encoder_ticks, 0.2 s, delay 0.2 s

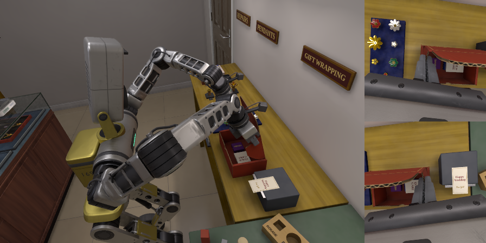R joints 135 18 -126 87 -68 60 49, 553 -83 180, 47 4 -88, 15 -99 3, 2. L joints 132 26 -121 90 -75 65 50, 550 118 181, 47 -3 -88, -12 -99 -3, 2. Torso joints 308. Base. Camera 321 -629 728, -2 80 -60, 99 -9 -14
3588,2256,611,3036,1276,2727,2600,2,3554,2345,672,3072,1198,2784,2616,2,308,0,0,2048

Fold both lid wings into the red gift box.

3617,2265,607,3188,1077,2688,2958,0,3621,2334,605,3231,1039,2707,2963,0,307,0,0,2048
